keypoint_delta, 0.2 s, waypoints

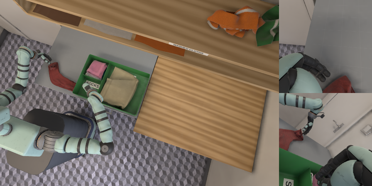R -364 1100 273, -19 95 25, -57 -31 76, 0, tips 10 36 102, 18 41 105, 3 41 105. L -734 1240 527, 52 76 -39, 25 -57 -78, 36, tips 13 -15 104, 17 -64 105, 4 -64 105. Base. Camera 2073, 0 98 21, 100 0 0

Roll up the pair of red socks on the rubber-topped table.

R500500500t500500499i500498500m500499499 L500508499502497496500502503t500500500i500500500m500500499 B500500500
